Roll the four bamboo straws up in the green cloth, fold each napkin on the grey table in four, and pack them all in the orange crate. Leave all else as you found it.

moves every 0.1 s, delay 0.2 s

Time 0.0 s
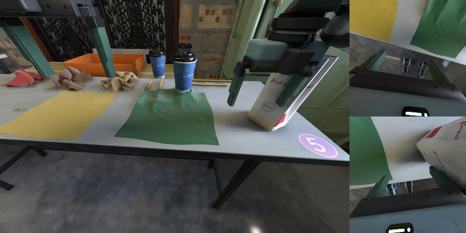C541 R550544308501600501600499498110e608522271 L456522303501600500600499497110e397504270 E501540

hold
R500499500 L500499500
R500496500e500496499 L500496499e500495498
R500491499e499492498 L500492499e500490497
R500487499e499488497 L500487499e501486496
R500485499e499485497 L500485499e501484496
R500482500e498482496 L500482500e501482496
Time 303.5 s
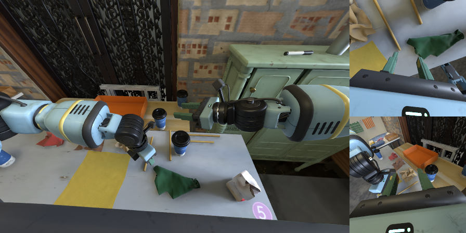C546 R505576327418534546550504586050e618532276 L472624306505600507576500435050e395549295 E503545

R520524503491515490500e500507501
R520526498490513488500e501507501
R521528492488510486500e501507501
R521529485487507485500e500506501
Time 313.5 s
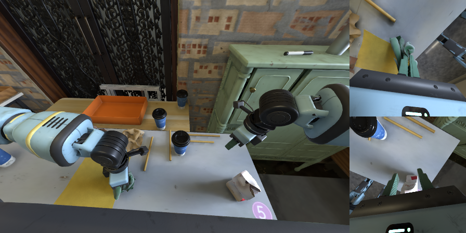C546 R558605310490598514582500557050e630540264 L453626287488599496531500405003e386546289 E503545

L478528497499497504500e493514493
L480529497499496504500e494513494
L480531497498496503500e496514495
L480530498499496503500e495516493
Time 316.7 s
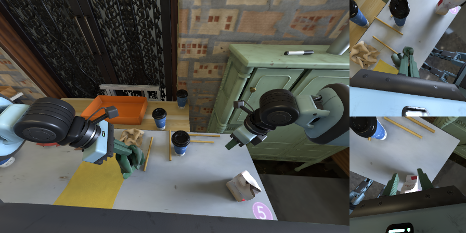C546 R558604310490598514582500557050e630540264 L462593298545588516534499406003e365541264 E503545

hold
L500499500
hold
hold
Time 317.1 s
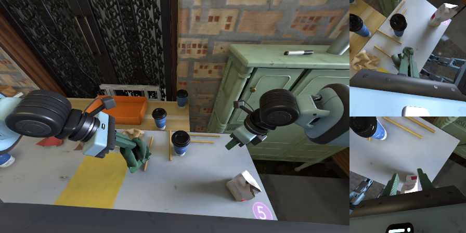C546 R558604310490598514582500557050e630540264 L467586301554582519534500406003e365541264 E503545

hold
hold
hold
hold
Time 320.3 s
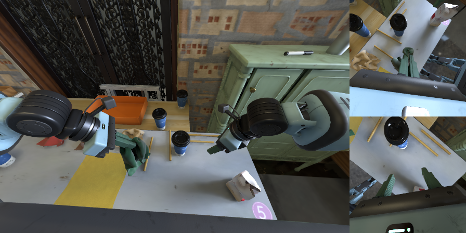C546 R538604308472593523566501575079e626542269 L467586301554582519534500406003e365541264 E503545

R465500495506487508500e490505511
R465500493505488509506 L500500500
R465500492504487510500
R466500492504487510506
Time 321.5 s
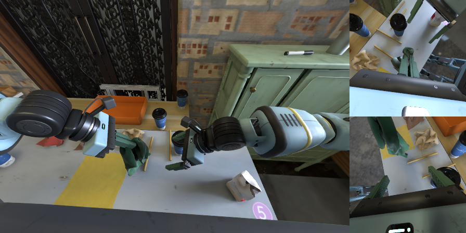C546 R497604300431571513518500598105e611553283 L467586301554582519534500406003e365541264 E503545

hold
hold
hold
hold
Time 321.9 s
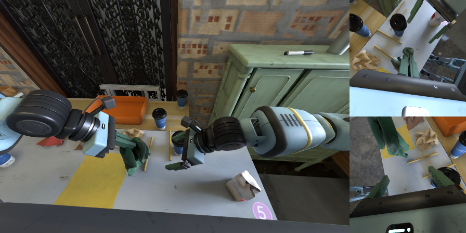C546 R497604300431571513519500598105e611553283 L467586301554582519534500406003e365541264 E503545

hold
hold
hold
hold
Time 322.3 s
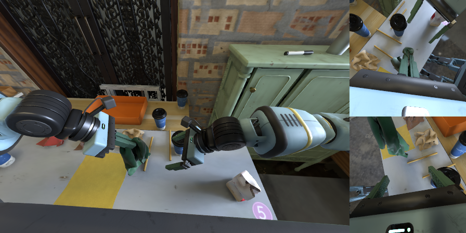C546 R497604300431571513519500598105e611553283 L467586301554582519534500406003e365541264 E503545

R494503504499493501489
R489505508499486502478
R487505510500484502500
R487505510500484502484
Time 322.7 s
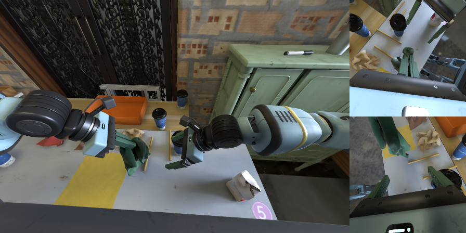C546 R496604301430570510515500599103e610553284 L467586301554582519534500406003e364541264 E503545

R487505509500483503500
R488505508500483503489
R488506509500484503500e480517507
R488506509500484503489
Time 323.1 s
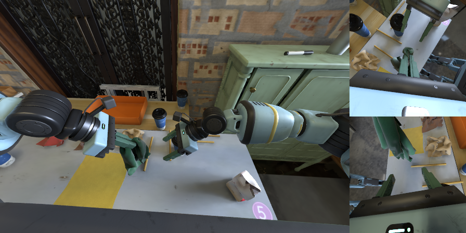C546 R490607305427568490487501599065e604557287 L467586301554582519534500406003e365541264 E503545

R488505509500484502500
R489506507500485502500
R493503505500490502500
hold
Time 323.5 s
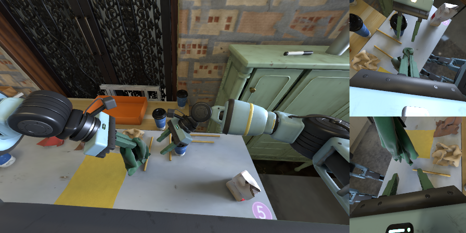C546 R485610310429565472464500593050e594565291 L467586301554582519534500406003e365541264 E503545

hold
hold
hold
hold
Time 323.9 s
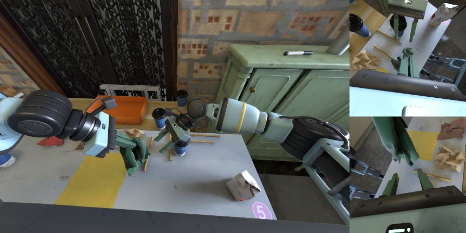C546 R484610311430564468458500591050e590567292 L467586301554582519534500406003e365541264 E503545

hold
hold
hold
hold
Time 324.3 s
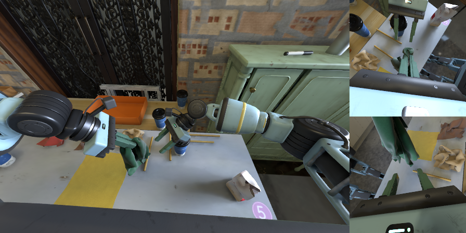C546 R484610311430564468458500591050e590567292 L467586301554582519534500406003e365541264 E503545

hold
hold
hold
hold
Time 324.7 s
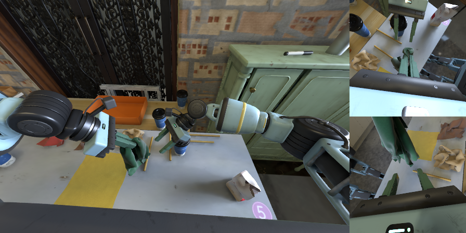C546 R484610311430564468458500591050e590567292 L467586301554582519534500406003e365541264 E503545

hold
hold
hold
L503495500
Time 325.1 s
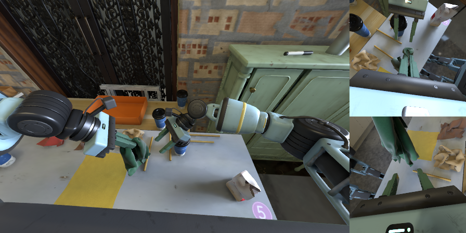C546 R484610311430564468459500591050e590567292 L467586301554582519534500406003e365541264 E503545

L506490500
L507487499
L507487499
L507487499
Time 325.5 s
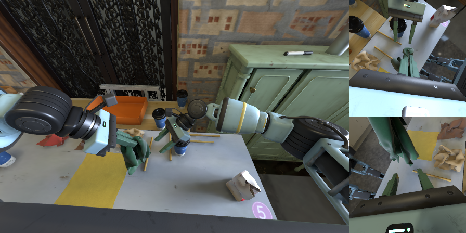C546 R484610311430564468459500591050e590567292 L469583301554582519534500406003e365540266 E503545

L507488500
L507488500
L507487499
L506487499
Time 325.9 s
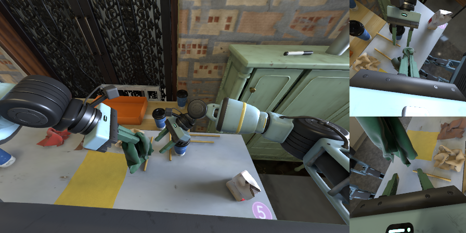C546 R484610311430564468458500591050e590567292 L472578301554582519534500406003e368537268 E503545

L506489499
L504493500
hold
hold
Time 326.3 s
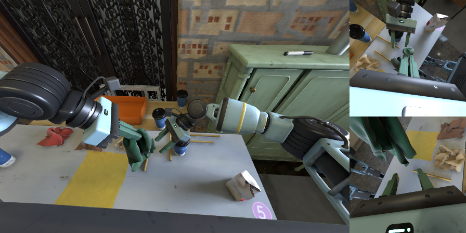C546 R484610311430564468458500591050e590567292 L474573300554582519533500406003e370534271 E503545

hold
hold
hold
hold
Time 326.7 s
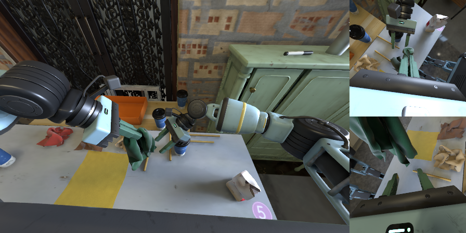C546 R484610311430564468458500591050e590567292 L475573300554582519533500406003e370534271 E503545

hold
hold
hold
hold
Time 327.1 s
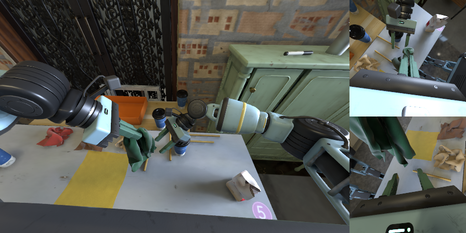C546 R484610311430564468458500591050e590567292 L475573300554582519533500406003e370534271 E503545

hold
hold
hold
hold
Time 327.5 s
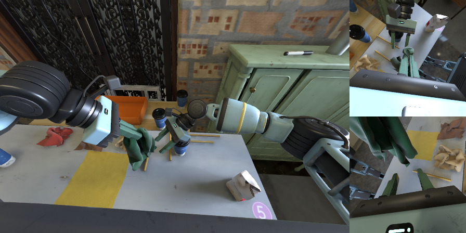C546 R484610311430564468459500591050e590567292 L475573300554582519533500406003e370534271 E503545

hold
hold
R497503496499504503496
R494506492498507506493
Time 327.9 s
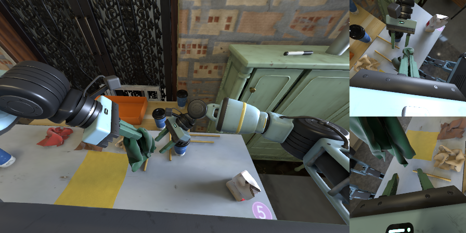C546 R484610311430564468459500591050e590567292 L475573300554582519533500406003e370534271 E503545

R493508490497509507500
R493508490498509507497
R494509490498508507500
R493508491498508507500e508512493
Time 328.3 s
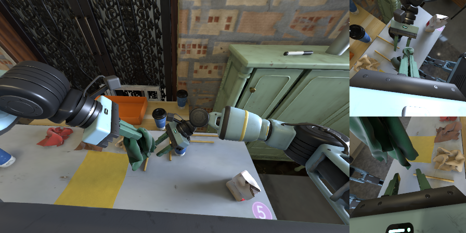C546 R482612308423558473466500594043e593572289 L475573300554582519533500406003e370534271 E503545

R492506494498505505500e502507497 Le501496500
R490504496e495503501
R489503497500500500500e491502503
R489505497e491502503
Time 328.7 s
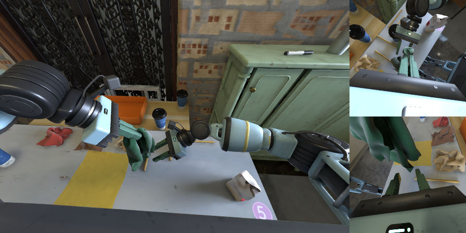C546 R478615304416550480477500597040e596576287 L475572300554582519534500406003e370533271 E503545

R490505498
R491503498
R495503498
hold
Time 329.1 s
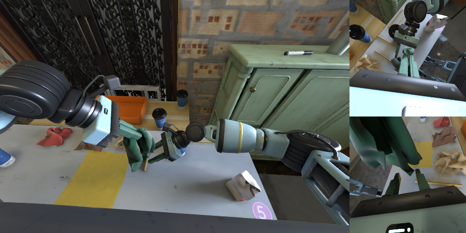C546 R473617303416550480477500597040e592577288 L475572300554582519533500406003e370533271 E503545

hold
hold
hold
hold
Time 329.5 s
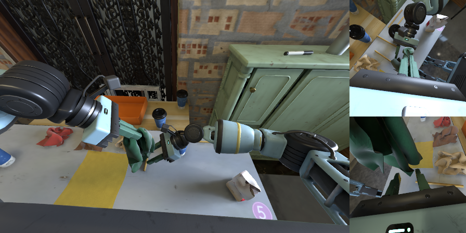C546 R472618302416550480477500597040e591578288 L475572300554582519533500406003e370533271 E503545

hold
R501503501
R502505501500500500490
R502504500
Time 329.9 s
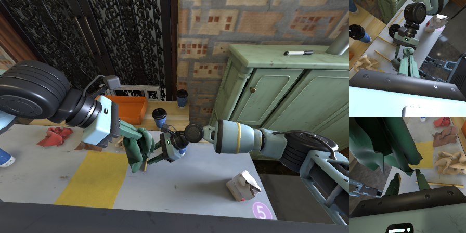C546 R473618302416550480477500597040e591578288 L475572300554582519533500406003e370533271 E503545

hold
hold
R500500500500500500490
hold
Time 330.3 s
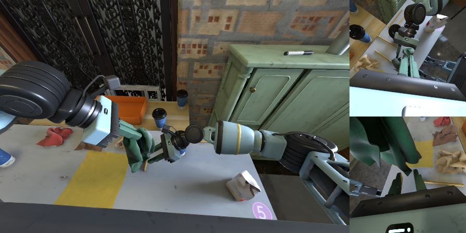C546 R473619302416550480477500597030e591579288 L475572300554582519533500406003e370533271 E503545

R500500500500500500490
hold
hold
hold
